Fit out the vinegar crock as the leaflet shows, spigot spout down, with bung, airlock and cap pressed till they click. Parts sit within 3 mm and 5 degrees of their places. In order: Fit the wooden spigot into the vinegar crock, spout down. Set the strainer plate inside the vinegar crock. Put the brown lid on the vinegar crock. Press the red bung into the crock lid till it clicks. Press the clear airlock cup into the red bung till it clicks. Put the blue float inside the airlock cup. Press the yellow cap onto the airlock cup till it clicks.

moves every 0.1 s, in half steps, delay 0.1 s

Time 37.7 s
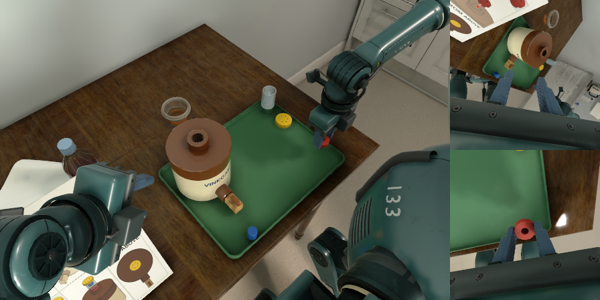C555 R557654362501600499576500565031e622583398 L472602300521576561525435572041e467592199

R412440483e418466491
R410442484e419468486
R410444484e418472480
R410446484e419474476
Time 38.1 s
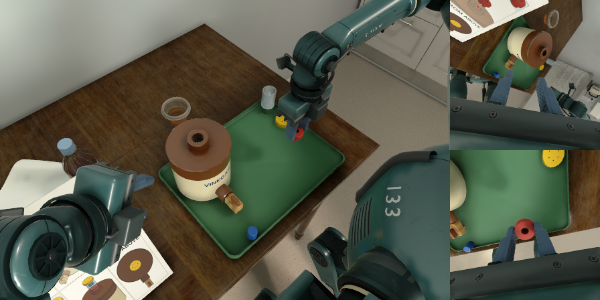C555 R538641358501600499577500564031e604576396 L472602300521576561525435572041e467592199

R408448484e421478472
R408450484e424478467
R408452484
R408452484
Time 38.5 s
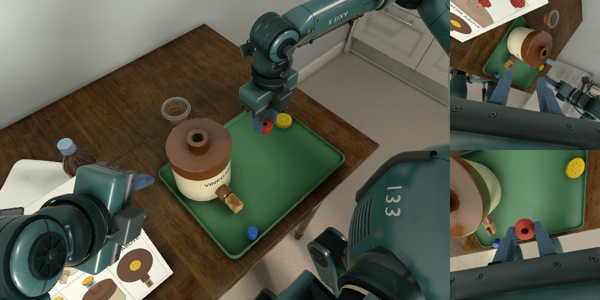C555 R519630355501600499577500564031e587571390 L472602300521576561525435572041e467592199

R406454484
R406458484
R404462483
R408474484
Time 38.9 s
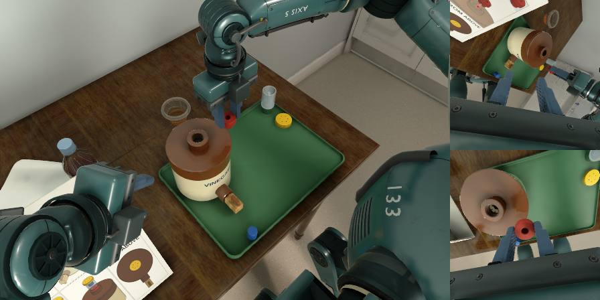C555 R497619351501600499576500564031e566569376 L472602300521576561525435572041e467592199

R419488486
R450510494
R480524499
R496522503
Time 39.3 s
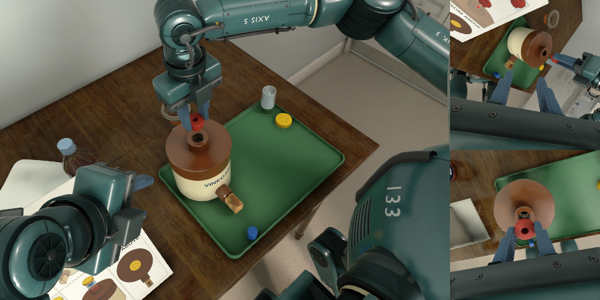C555 R485619349501600499576500564031e557570367 L471602300521576561525435572041e467592199

hold
hold
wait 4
R500498502
hold
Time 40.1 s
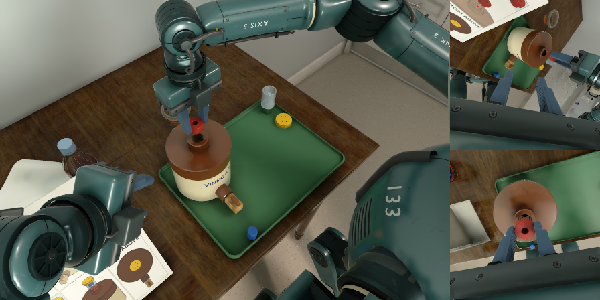C555 R485621349500600499576500564031e557571367 L472602300521576561525435572041e467592199

hold
hold
R500512498
R502524498500500502500
R502528500
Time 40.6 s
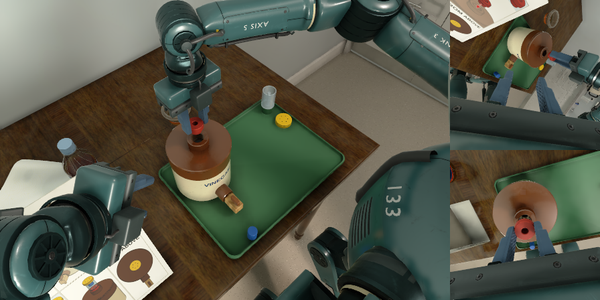C555 R485622349500600499576501564031e557572368 L472602300521576561525435572041e467592199

R502526500
R500524498
R500520500
hold
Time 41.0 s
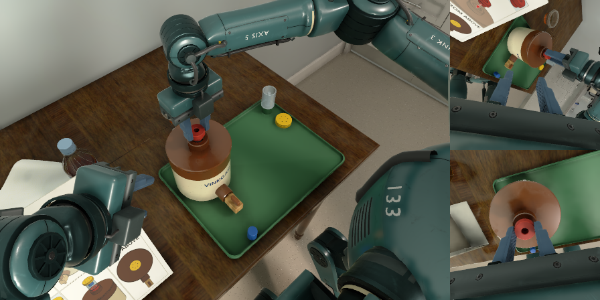C555 R485627349499600499577501564031e558574369 L472602300521576561525435572041e467592199

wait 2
R500508498
R502502498
hold
R502502500
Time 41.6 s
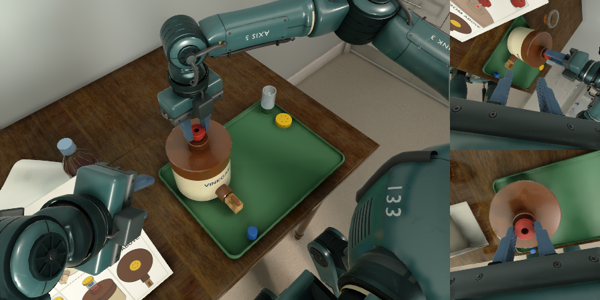C555 R485627349499600500577501564031e558574369 L472602300521576561525435572041e467592199

hold
R500502502
hold
R498502500
hold
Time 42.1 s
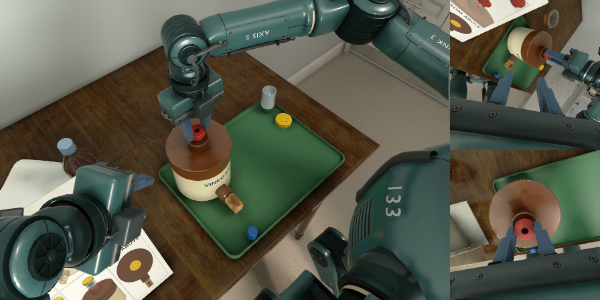C555 R485627349499600499577501564031e558574369 L472602300521576561525435572041e467592199

hold
R500502498
R500504498
R500508500
R500512500500500500500
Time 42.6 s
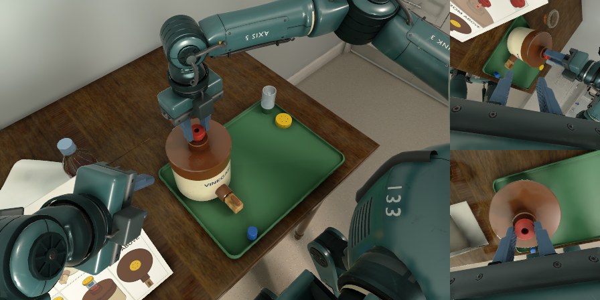C555 R485627349499600499577501564031e558574369 L472602300521576561525435572041e467592199

R500514500
hold
hold
R496508503
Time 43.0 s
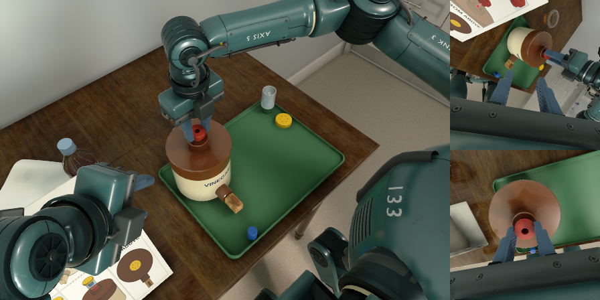C555 R486627349499600500577501564031e558574369 L472602300521576561525435572041e467592199

R496504503
R496502503
R498502500
R500502498
hold
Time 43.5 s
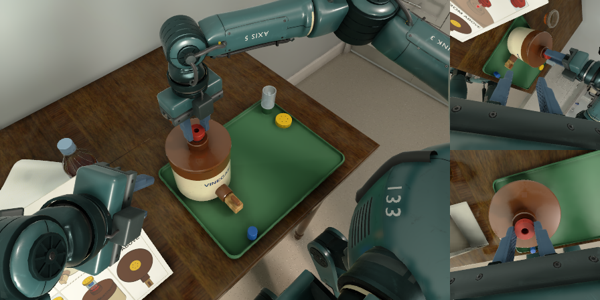C555 R485627349499600499577501564031e557574369 L472602300521576561525435572041e467592199

R502502500
hold
R502504502
R500504502
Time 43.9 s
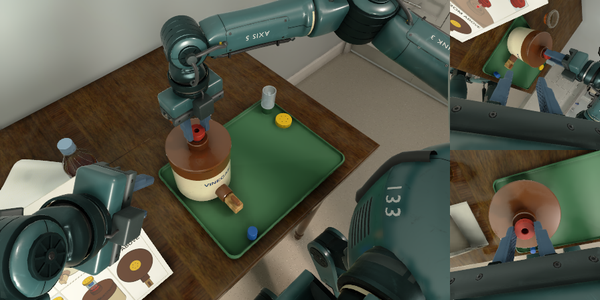C555 R485627349499600500577501564031e558574369 L472602300521576561525435572041e467592199

R498504502
hold
R498510500
R500514500
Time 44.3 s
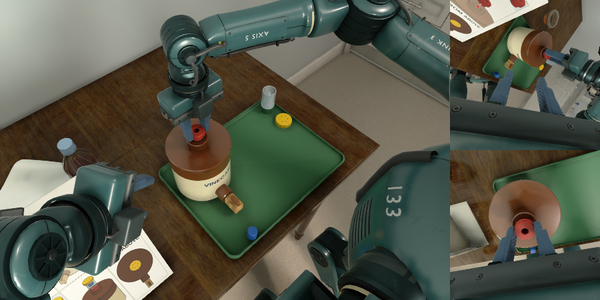C555 R485627349499600499577501564031e557574369 L472602300521576561525435572041e467592199

hold
hold
R498508502
R496502503
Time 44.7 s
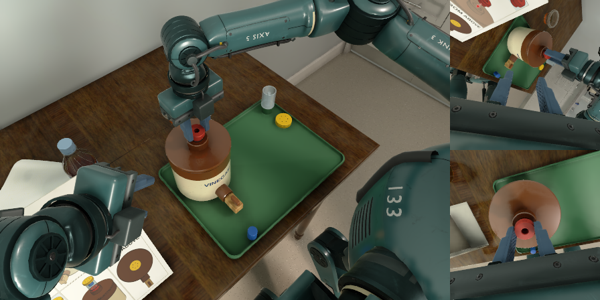C555 R485627349499600500577501564031e558574369 L472602300521576561525435572041e467592199

R496502501
hold
R500502498
R502502498
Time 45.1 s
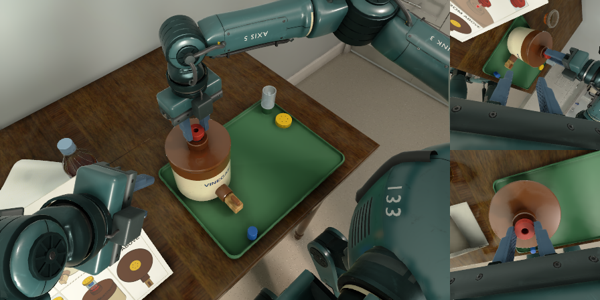C555 R485627349499600500577501564031e557574369 L472602300521576561525435572041e467592199

R502502500
hold
R502502502
R500502502
hold
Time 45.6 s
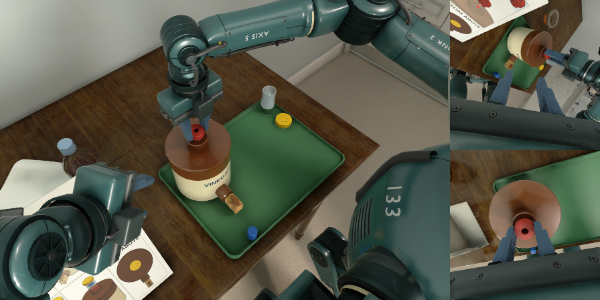C555 R485627349499600499577501564031e558574369 L472602300521576561525435572041e467592199

R498504500
R498508500
R500514500
hold
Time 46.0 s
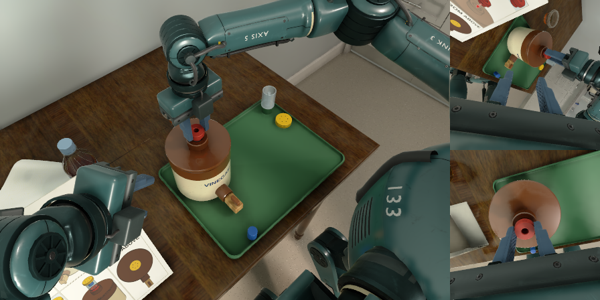C555 R485627349499600500577501564031e557574369 L472602300521576561525435572041e467592199

hold
hold
R500506500
R500498500
R498494502497500494500
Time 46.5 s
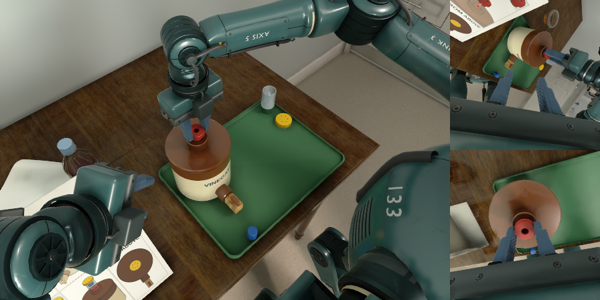C555 R485627349499600500577501564031e557574369 L472602300521576561525435572041e467592199

R498490500495500491500
R500492498497500492500
hold
R500500502
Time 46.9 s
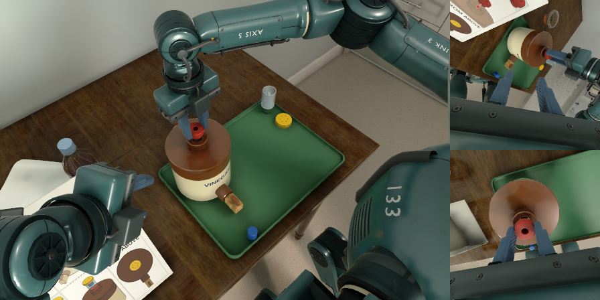C555 R485626349504600497577499564031e556575367 L472602300521576561525435572041e467592199

hold
hold
hold
R500502500497500494500
R502504500495500491500
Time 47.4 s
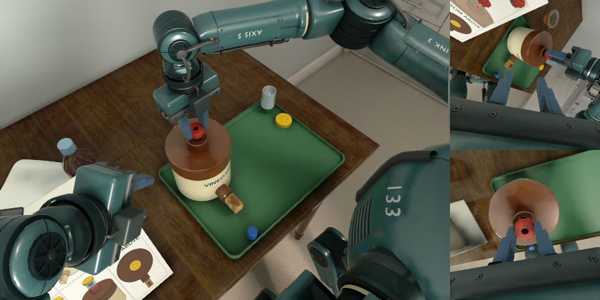C555 R485626349504600497577498564031e556575367 L472602300521576561525435572041e467592199

R500508500
R500510500500500498500
R500512500
R500514500
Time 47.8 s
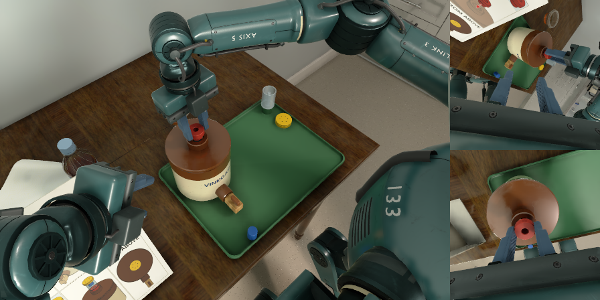C555 R485627349508600496577497564031e554576365 L472602300521576561525435572041e467592199

R500516500
hold
hold
R500508500
R500502500
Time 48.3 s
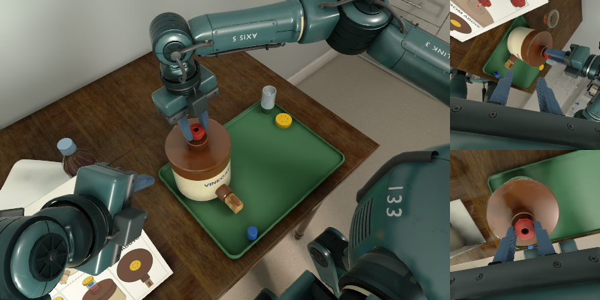C555 R485627349508600496577497564030e554576365 L472602300521576561525435572041e467592199

R500500500496500503500
R500498498497500507500
Re509490507
hold
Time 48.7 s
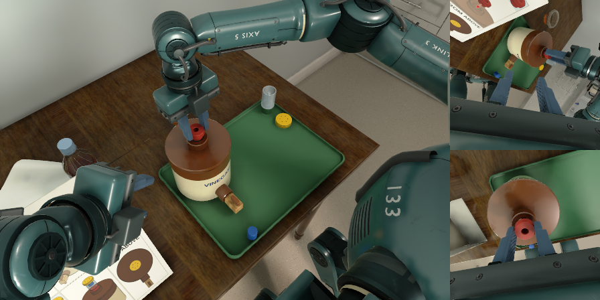C555 R485627349505600494577500564030e555576367 L472602300521576561525435572041e467592199

hold
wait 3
R498502500
R498504500
R500504500
